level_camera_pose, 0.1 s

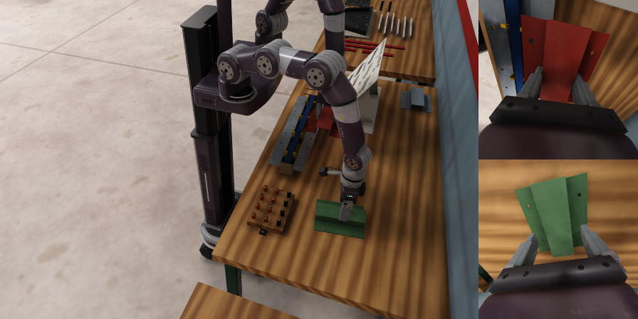R 330 911 740, 0 100 0, 24 0 97, 84. L 332 828 1132, 0 100 -1, 93 0 -36, 57. Base. Camera 1855, -2 68 73, 100 2 0
R582728435500600500524500597084 L583707533500600499593500464057 B500500500

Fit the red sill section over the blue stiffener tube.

L577708540500600500593500464046
